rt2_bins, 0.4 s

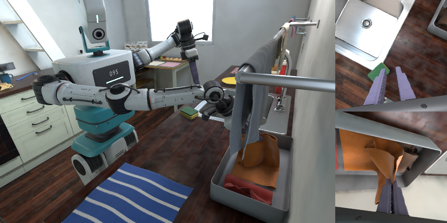R 748 100 1029, 54 41 -73, -27 91 32, 3. L 404 297 1141, 17 13 -98, 61 -79 0, 25. Base. Camera 823 -566 1444, -52 73 -44, 83 55 -6

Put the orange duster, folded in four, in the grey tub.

0 132 115 116 132 127 124 255 128 128 128 128 128 128 205 128 128 128
